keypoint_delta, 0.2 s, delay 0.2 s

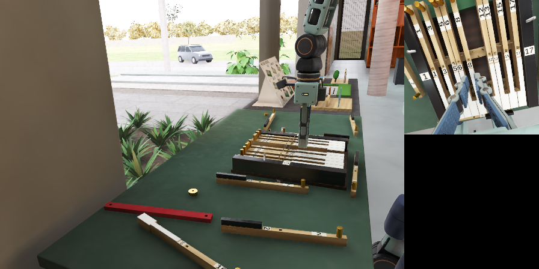R 296 330 868, -1 100 1, 41 0 91, 16. Base. Camera 405, -2 32 95, 100 5 0

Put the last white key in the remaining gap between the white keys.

R457442459509500484490500515 B500500500
